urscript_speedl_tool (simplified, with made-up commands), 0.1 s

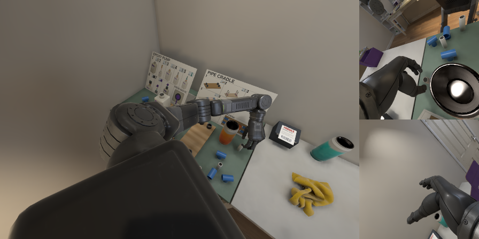R 524 94 -18, 23 0 97, 96 -15 -22, 96, tips 15 -12 123, 21 106 124, 4 106 125, -13 107 122, -28 104 102. L 347 597 330, 0 100 1, 6 -1 100, 37, tips 15 -21 125, 23 -73 125, 6 -73 125, -10 -40 66, -22 -39 60. Base. Head 61 51. Camera 694, 0 78 63, 100 0 0

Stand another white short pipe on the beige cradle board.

right: speedl(in_tool([0.000, 0.000, 0.000, 0.00, 0.00, 0.00]), a=5)
right: rq_move(0)
right: set_thumb([0.000, 0.000, 0.000])
right: set_index([0.000, 0.000, 0.000])
right: set_middle([0.000, 0.000, 0.000])
right: set_ring([0.000, 0.000, 0.000])
right: set_little([0.000, 0.000, 0.000])
left: speedl(in_tool([0.009, 0.003, 0.103, 0.13, 0.00, -0.05]), a=5)
left: rq_move(152)
left: set_thumb([0.000, 0.000, 0.000])
left: set_index([0.000, 0.000, 0.000])
left: set_middle([0.000, 0.000, 0.000])
left: set_ring([0.000, 0.000, 0.000])
left: set_little([0.000, 0.000, 0.000])
set_base([0.000, 0.000, 0.00])
set_head([0.00, 0.00])
